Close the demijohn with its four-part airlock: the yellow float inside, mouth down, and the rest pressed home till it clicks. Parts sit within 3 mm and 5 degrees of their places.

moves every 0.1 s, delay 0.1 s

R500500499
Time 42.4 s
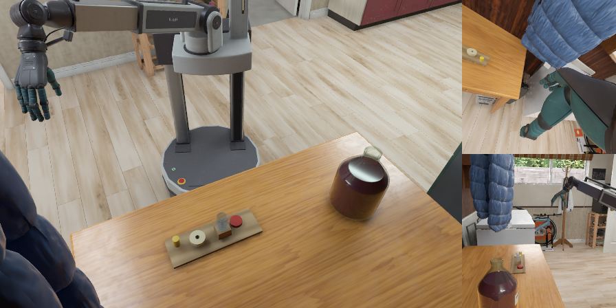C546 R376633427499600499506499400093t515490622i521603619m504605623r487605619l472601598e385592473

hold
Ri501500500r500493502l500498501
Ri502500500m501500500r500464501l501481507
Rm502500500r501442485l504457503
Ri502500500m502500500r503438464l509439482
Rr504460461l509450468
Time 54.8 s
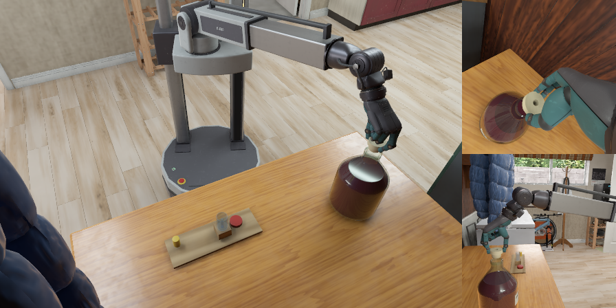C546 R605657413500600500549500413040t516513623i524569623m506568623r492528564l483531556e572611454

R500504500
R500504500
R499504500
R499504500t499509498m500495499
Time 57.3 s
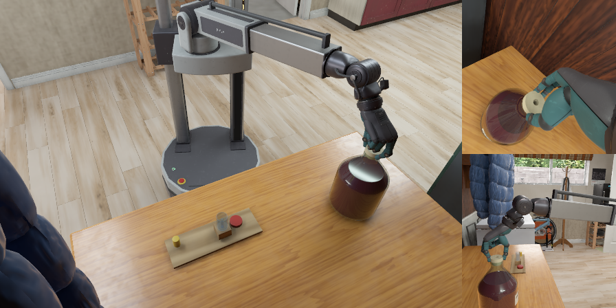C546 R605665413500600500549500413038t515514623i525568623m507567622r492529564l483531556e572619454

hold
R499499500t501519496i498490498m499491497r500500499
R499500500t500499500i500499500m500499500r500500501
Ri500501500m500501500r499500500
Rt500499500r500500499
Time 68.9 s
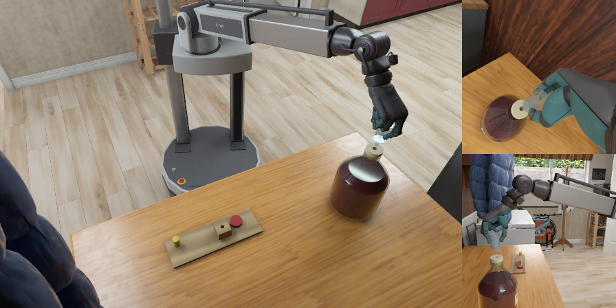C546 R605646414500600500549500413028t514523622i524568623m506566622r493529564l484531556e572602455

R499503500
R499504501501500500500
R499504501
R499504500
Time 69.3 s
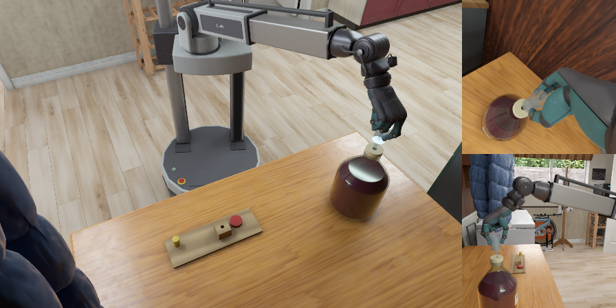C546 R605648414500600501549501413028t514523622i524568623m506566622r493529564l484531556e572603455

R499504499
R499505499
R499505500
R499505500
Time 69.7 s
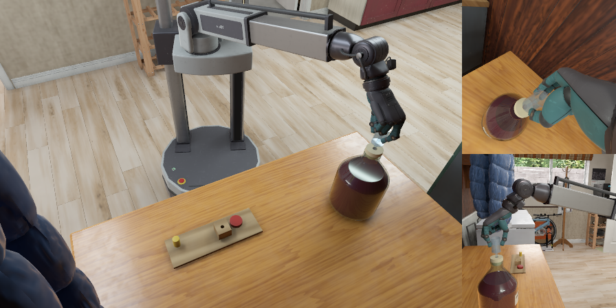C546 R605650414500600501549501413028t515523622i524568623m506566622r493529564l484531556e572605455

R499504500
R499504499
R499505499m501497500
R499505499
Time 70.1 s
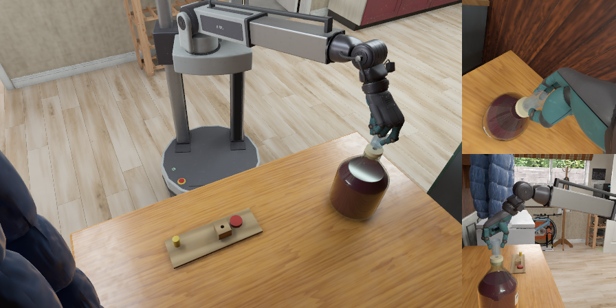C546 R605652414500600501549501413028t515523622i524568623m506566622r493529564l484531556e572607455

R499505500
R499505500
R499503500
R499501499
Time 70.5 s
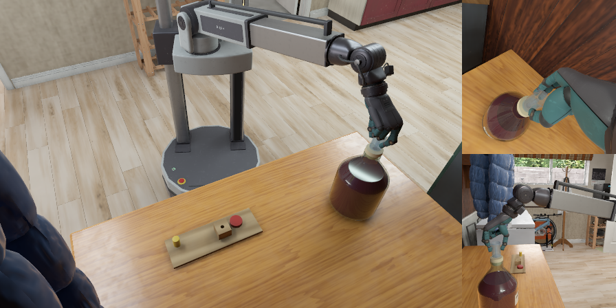C546 R605655414500600501549501413028t514524622i524568623m507566623r493529564l484531556e572609455

hold
hold
hold
R499503500t502516495i499491498m499493497l500500502
R499506500t503525492i498486497m499488495
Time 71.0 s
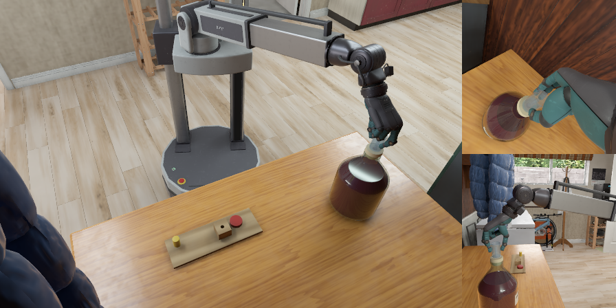C546 R605655414500600501549501413028t514524622i524568623m507566623r493529564l484531556e572610455

R499508500t504528490i498485496m499487494r499500499
R499510500t505531488i498483495m499486494l500500501
R499510500t505534486i498482495m499484493
R500508499t505535485i497481494r500500498l501500500
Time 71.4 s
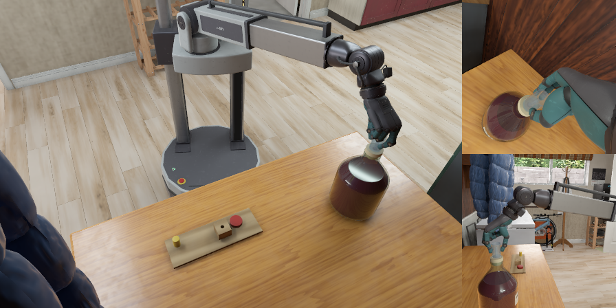C546 R605656414500600500549500413026t514525621i524567623m506565622r492529565l483531557e572611455

R500502499t505535484i497482495
R500497500
R499496500
hold
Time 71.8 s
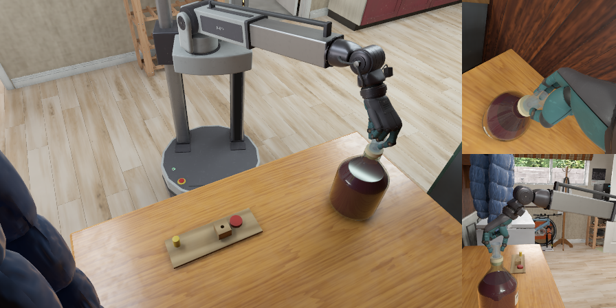C546 R605656414500600501549501413026t514525622i523567623m506565622r492529564l483531557e572610455

hold
R500498499t503519494i499490498m500491497r500500499
R500499499t500499500i500499500m500499500r500500501l500500501
Ri500501500m500501500r499500500l499500500
Rr500500499l500500499
R499500500t500501500i500501500m500501500r500500499l501500500
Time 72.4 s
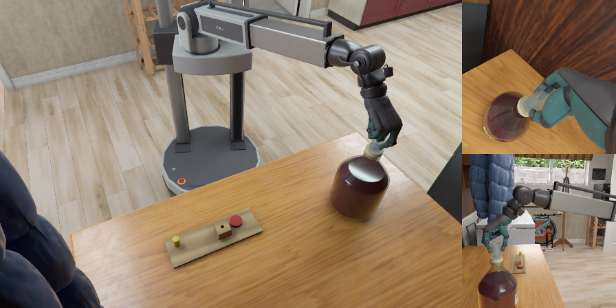C546 R605655414500600501549501413030t513522622i523569623m505567623r492529565l482531557e572610455

Rt500500499i500501500m500501500l501500500
Rt501496499i500505500m500505500r500500501l500500501
Rt501494499i500507500m500510500r499501507l500500506
Rt501496500m501508500r499501505l500499507
Rt501499501l500501507
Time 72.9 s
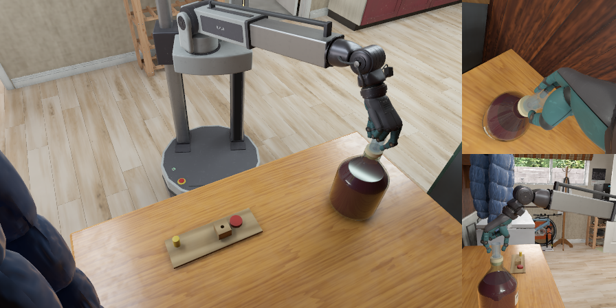C546 R605656414500600501549501413041t514518621i523574623m506574623r492529568l483530559e572610455

R499495499r500501507
R499485499r500502507l500501503
R499477500t500501500r500501506
R499473500l500501506
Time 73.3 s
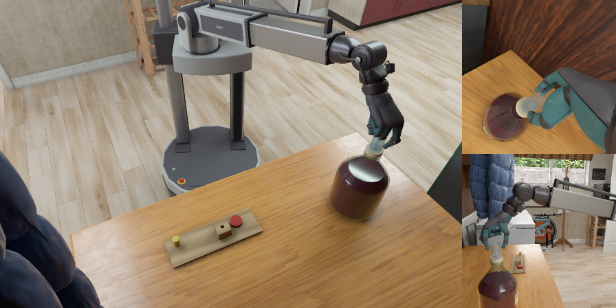C546 R605651414500600501549501413043t515518622i523576623m506576623r492531576l482531565e572608455

R495477498
R487487496
R476499493l500501502
R465507489
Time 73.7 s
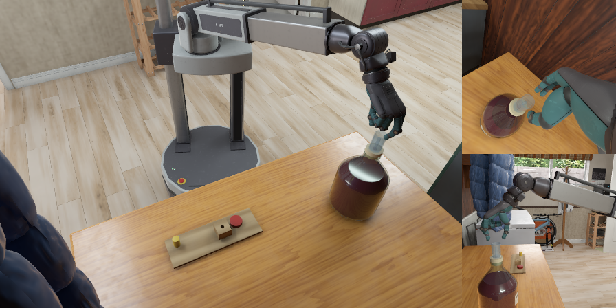C546 R601644414500600501549501413043t515519622i523576623m506576623r492531578l482532570e570600454

R456514487500501499500
R452518486
R451519486
R451520486
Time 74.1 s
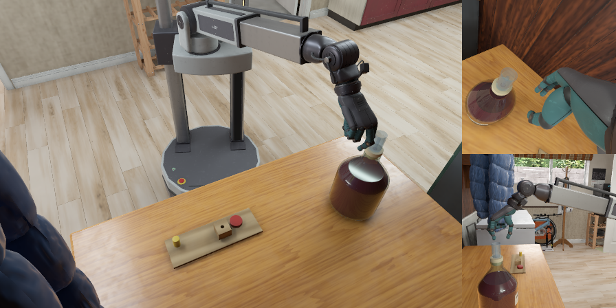C546 R583650408501600501548500412043t515519622i523576623m506576623r492531578l482532570e554605451

R451520486
R451520486
R450519485
R451519485
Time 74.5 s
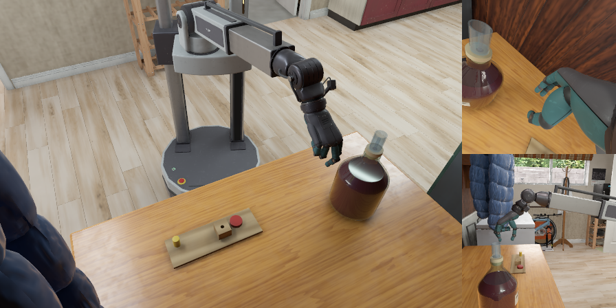C546 R561659402501600501548500412043t515519622i523576623m506576623r492531578l482532570e535613446

R451520486500501501500
R451520486
R451519486
R451520486
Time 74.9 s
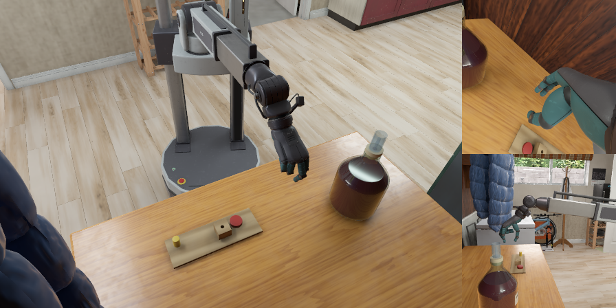C546 R540668395500600501548500412043t515519622i523576623m506576623r492531578l482532570e517620442

R451520486
R451520486
R450520486
R451519486500501500500
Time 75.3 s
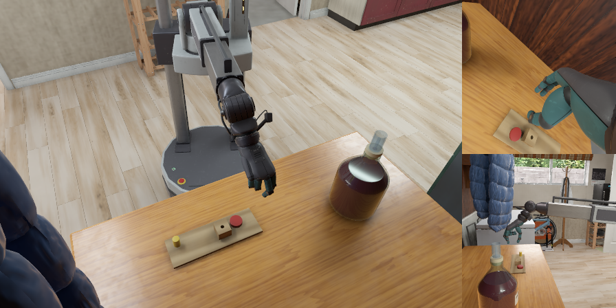C546 R519677389500600501548500412043t515519622i523576623m506576623r492531578l482532570e499628436

R451520486
R451520486
R451520486
R451520486
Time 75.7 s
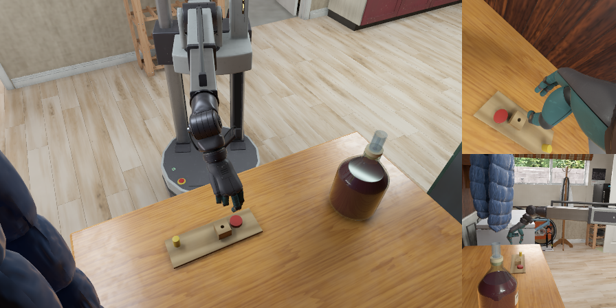C546 R498686383500600501547501412043t515519622i523576623m506576623r492531578l482532570e481636431

R451520486
R452521486
R453522486499501500500
R454524487
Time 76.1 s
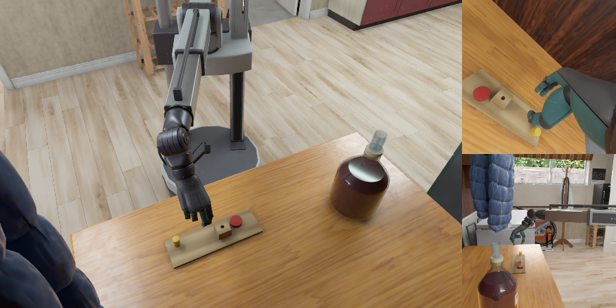C546 R477695377500600501547500412043t515519622i523576623m506576623r492531578l482532570e463644425

R459524489
R467523491
R476521493
R485516496
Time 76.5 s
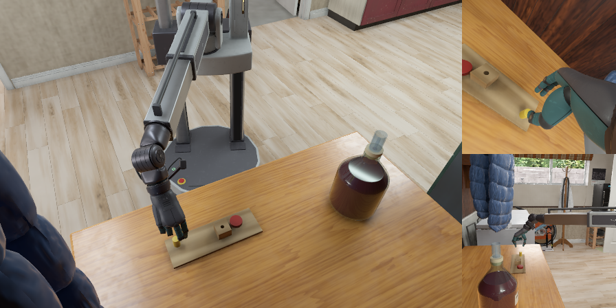C546 R460705372500600500546500411043t515519622i523576623m506576623r492531578l482532570e448653420

R492512498
R497507499
hold
R500501500
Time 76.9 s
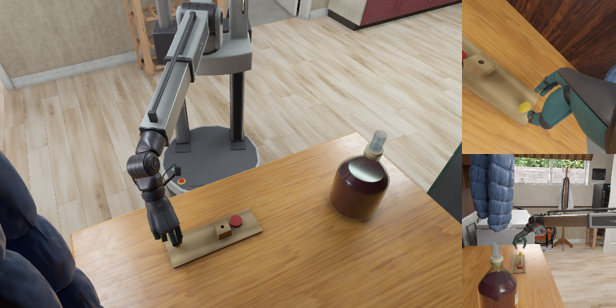C546 R457710371500600500546500411043t515519622i523576623m506576623r492531578l482532570e444658418

hold
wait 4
R501500500
hold
hold
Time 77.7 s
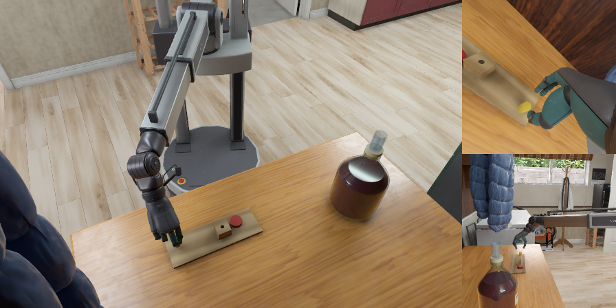C546 R457710371500600500546500411043t515519622i523576623m506576623r492531578l482532570e444658419

hold
R500506501t500503500i500497500m500497500
R500513501t500505500i500495500m500496500
R499517501i500495500m500496500
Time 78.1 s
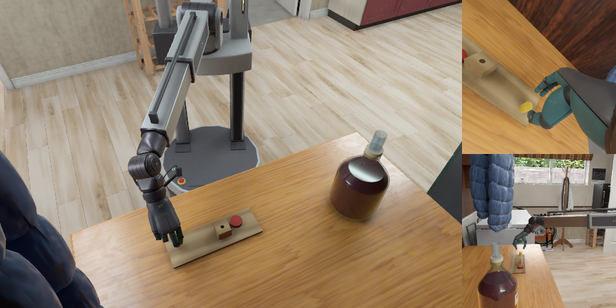C546 R458712372500600500546500411040t515520622i523575623m506575623r492531578l482532570e445659419

R499518501t500504500i500495500m500496500
R499515501t500504500i500495500m500496500
R500510500t500504500i500494500m500496500
R500505500t500504500i500494500m500496500
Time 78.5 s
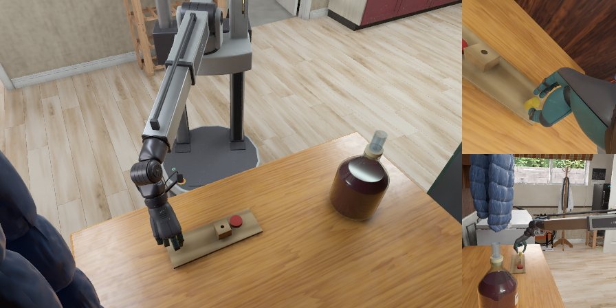C546 R457719372500600500546500411029t515525622i523568623m506570623r492531578l482532570e444665419

Rt500505500i500494500m500496500
Rt500505500i500494499m500496500
Rt500505500i500495499m500496500
Rt500500499i501500500m500496500
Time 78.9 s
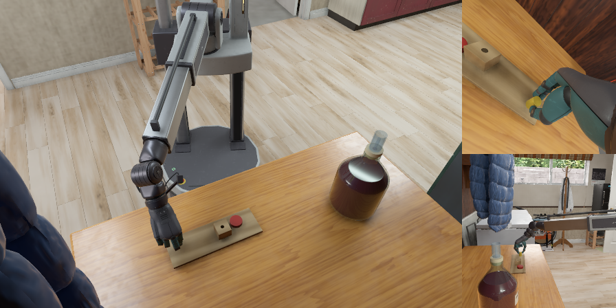C546 R457720372500600500546500411019t515529622i523562623m506565623r492531578l482532570e444666419

Rt500500499i500502500m500496500
Rm500496500
Rm500496500
Ri500501500m500495500
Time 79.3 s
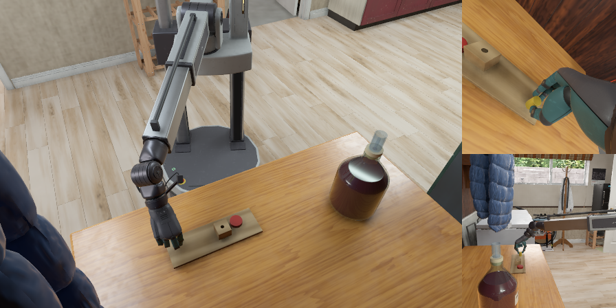C546 R457720372500600500546500411018t515529622i524563623m506561623r492531578l482532570e445666419

Rt501502500m500499500
Rt501507499i500498500m500499499r500500498l501500499
Rr500499496l501499496
Rm500497498
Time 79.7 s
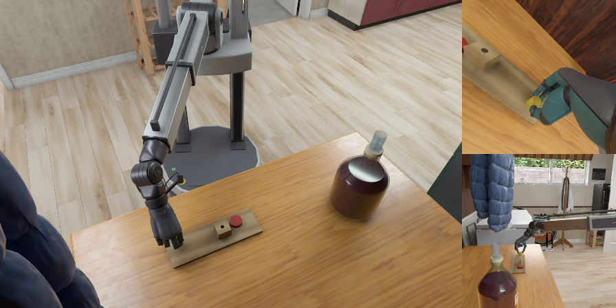C546 R457720372500600500546500411016t515531622i524563623m506560623r492531577l482532569e445666419

Rt500506498i499497499m500495498r500499496l501499496
Rt500507498i499496499m499494498r500499496l501499496
Rt500508497i499495499r500499496
Rt500509497i500496499r500499496l501500496
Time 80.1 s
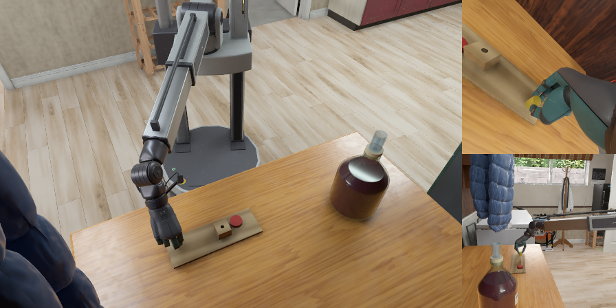C546 R457720372500600500546500411015t515531622i523563623m506559623r492530573l483531564e444666419

R500499500t500508497r500499496l501500496
R500492500t500506498i500497499m500496498r500499496
R501484500t500505499i499498500m500496499r500500496
R507480502m500497499
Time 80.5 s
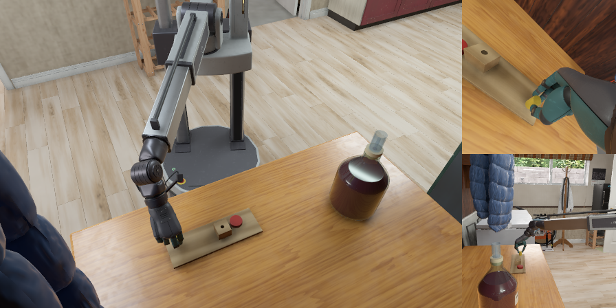C546 R458717372500600500546500411014t515531621i524562622m506559623r492528568l483531560e445665419

R515478504t500505499l500500501
R527475507t500504499r499501500l500501503
R537472510i500498500
R543471512i500499500m500498499r499501501
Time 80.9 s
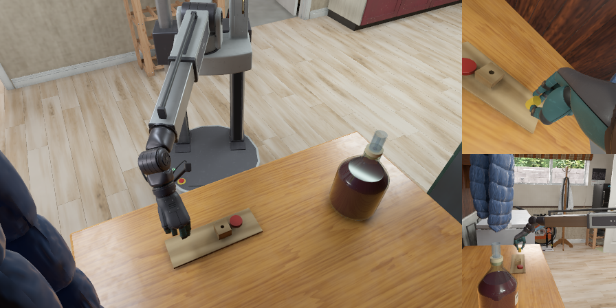C546 R467707374500600500546500411015t515531622i523562623m506559623r492529568l483531560e451657421

R544472513t499505499l501500502
R544472512i500498500m500497499r500500499
R545472512500499500500t500507498i500497499m500496498
R545472512r500500498l501500500
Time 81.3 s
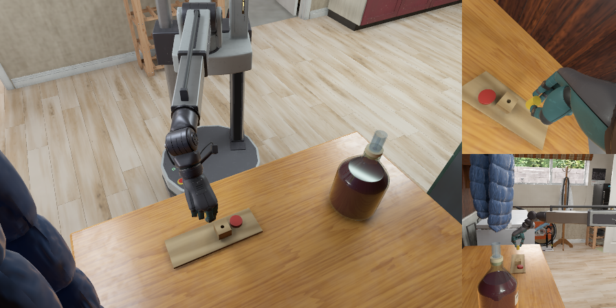C546 R486694380500600500546500411015t514531622i524563623m506560623r492530570l483531561e467646427

R545473512r500500497
R545472512m500496499
R544472513
R544472512
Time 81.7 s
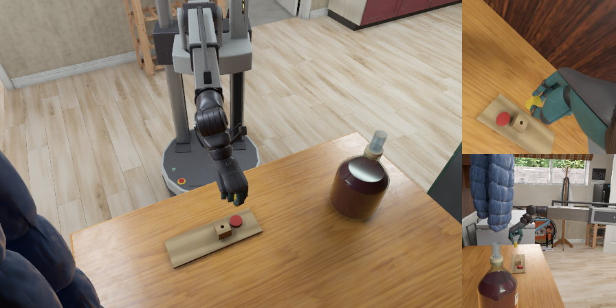C546 R506682386500600499547500412014t514531622i524562622m506559623r492530569l483531561e485635433

R545472512
R544472512501499500500
R544472512
R544473512
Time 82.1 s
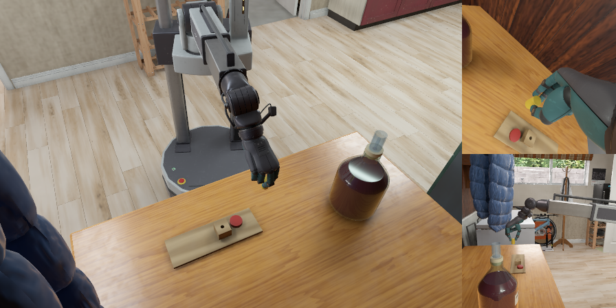C546 R526670392499600500547500412014t514531622i524562622m506559623r492530568l483531561e502624438

R544472512
R544472512
R544472512
R544473512
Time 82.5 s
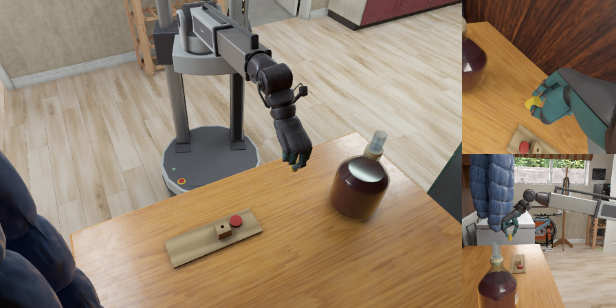C546 R546658397499600500548500412014t514531622i524562622m506559623r492530568l483531561e519614442

R545473513500499499500
R545475513
R546476513
R548479513
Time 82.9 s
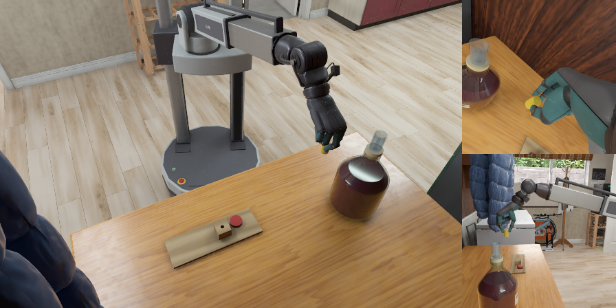C546 R566646404500600500548500412014t514531622i524562622m506559623r492530568l483531561e536604447

R549482513
R549488513
R548492513
R543496512
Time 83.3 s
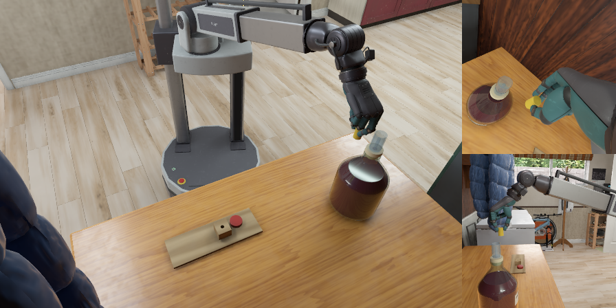C546 R588639410500600500548500412014t514531622i524562622m506559623r492530568l483531561e555597451

R535499510
R525501507500499500500
R517502505
R509502502
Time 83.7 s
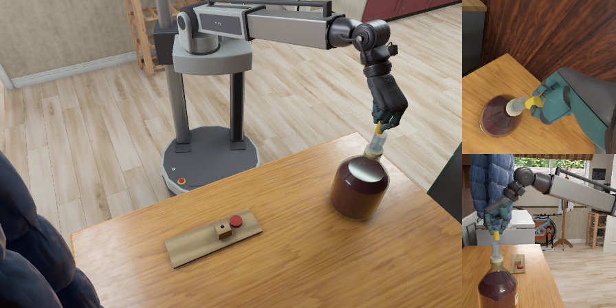C546 R603639414500600500549500413014t514531622i524562622m506559623r492530568l483531561e570596454

R504501501
R501500500
hold
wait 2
Rt502507498i499497500m500495498
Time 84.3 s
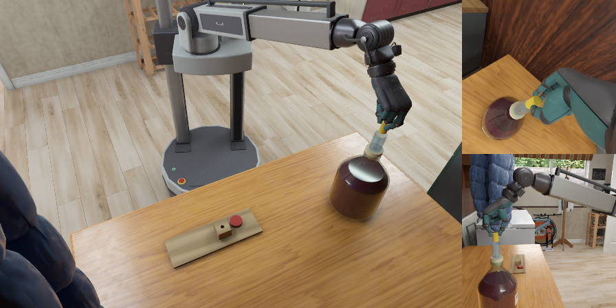C546 R605640415500600500549500413014t514531622i524562622m506559623r492530568l483531561e572596455

R498500499
hold
hold
R499499499
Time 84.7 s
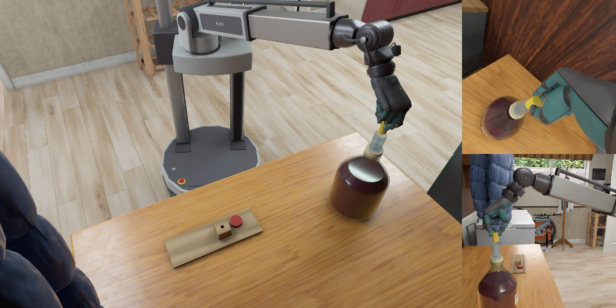C546 R605640414500600500549500413014t515531622i524562623m506559623r492530568l483531561e572597455

Rt500505499i500498500m500497499r500500499l500500502
Rr499500500
R498501500l500500503
R498503500499500499500t500506498
R499504499
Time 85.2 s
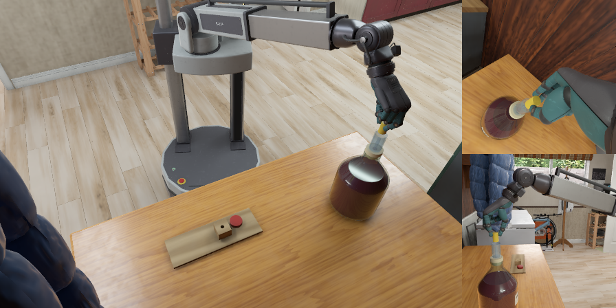C546 R604640415500600500549500413015t515531622i524562623m506559623r491530570l482531562e572597455

R499504499499500499500
R498503500
R498503500
R499504499
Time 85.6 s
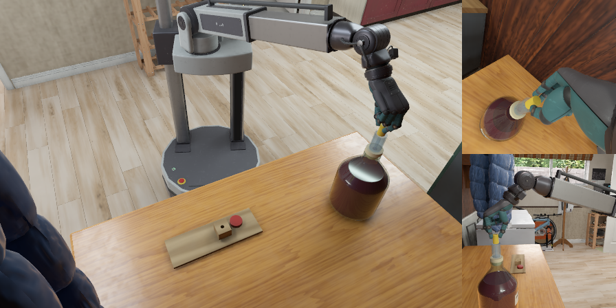C546 R604642415501600499549498413015t515531622i524562623m506559623r491530570l482531562e571599456

R499505499
R499504500
R499504500
R499504500
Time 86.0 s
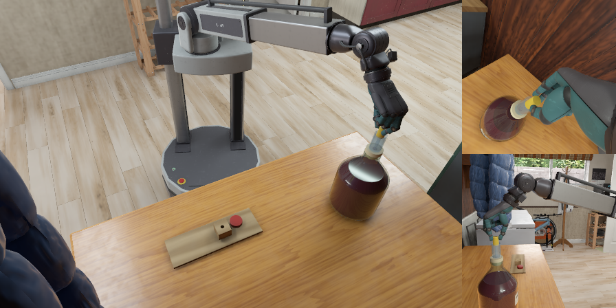C546 R604644415501600499549498413015t515531622i524562623m506559623r491530570l482531562e571601456

R499504499
R499504499
R499504499
R499503500
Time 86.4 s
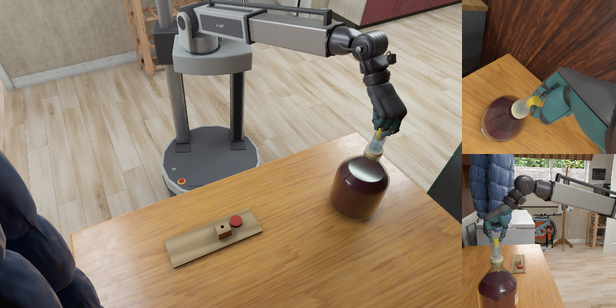C546 R604646414501600499549498413015t515531622i524562623m506559623r491530570l482531562e571602456

hold
hold
R499500499t499504499m500497499r500500499
R499501499t500501500i500499500m500499500r500500499l500500501
Rt500499500i500501500m500501500r500500499l500500499
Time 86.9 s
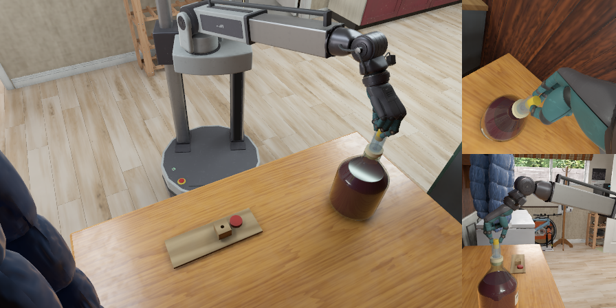C546 R604647415501600499549498413015t515531622i524562623m506559623r491530570l482531562e571603456

Rr500500499l501500500
Ri500502500m500502500r499500500l501500500
R499500499t500499499i500502500m500502500r500500501l500500501
R499494499t500497499i500504500m500505500r499500500
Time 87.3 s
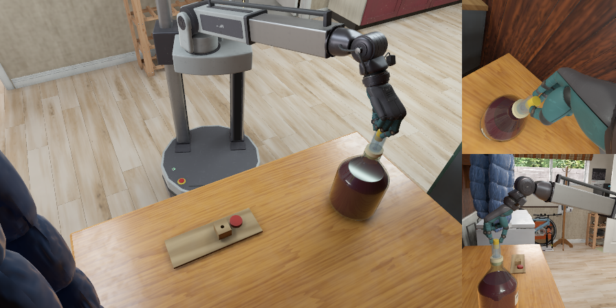C546 R604647415501600499549498413017t515529622i524563623m506559623r491530570l482531562e571603456

R499488499t500493500i500506500m500511500r500500502l500500502
R499487499t500491500i500509500m500513500r500501503l500501505
R499489500t500490500i500510500m500513500l500501506
R499492500t500493500i500508500r500501503l500501506
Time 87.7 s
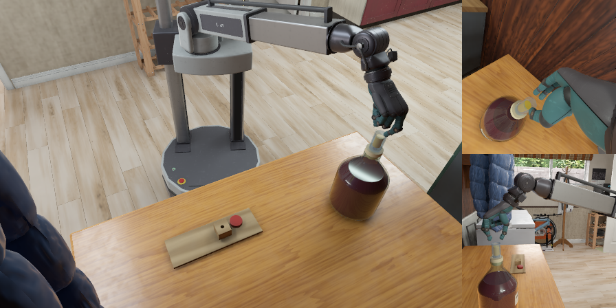C546 R604643414501600499549498413031t515523622i524569623m506569623r491530572l482531564e571600456

R499496499t500497500r500501503l501501504
R499498499
Rr500500502l501501502
Rr500500501
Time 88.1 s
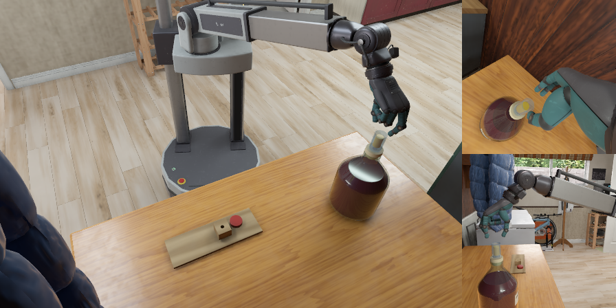C546 R605641414501600499549498413045t515517622i524577623m506577623r491531577l482532569e571598456

hold
R499500498
R502500493498500499500
R506500488497500498500
R508502486496500498500
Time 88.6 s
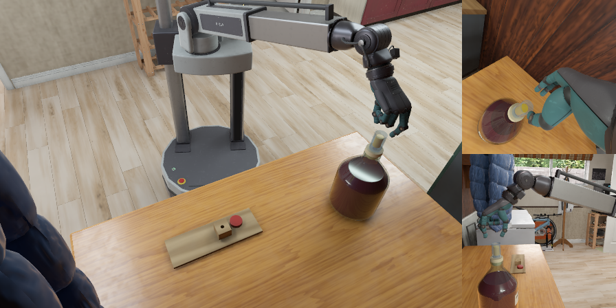C546 R606641413502600497549496413045t515517622i524577623m506577623r491532578l482532570e572598455

R508505486496500498500
R504510492
R501515497
R499515499
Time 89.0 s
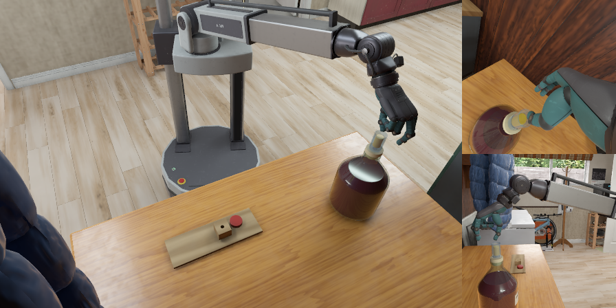C546 R609644408504600493549492413045t515517622i524577623m506577623r491532578l482532570e574602452

R499511499
hold
hold
R499500500
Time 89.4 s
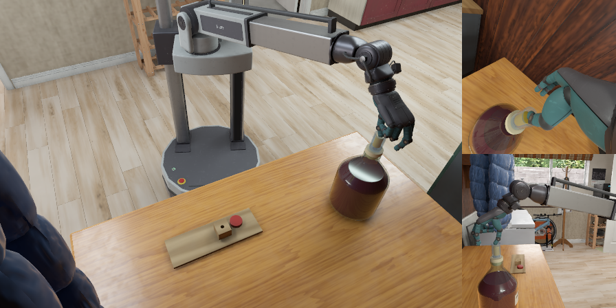C546 R609648408504600493549492413045t515517622i524577623m506577623r491532578l482532570e574606452

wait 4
R499501499
R499502499
R499503499
R499500499
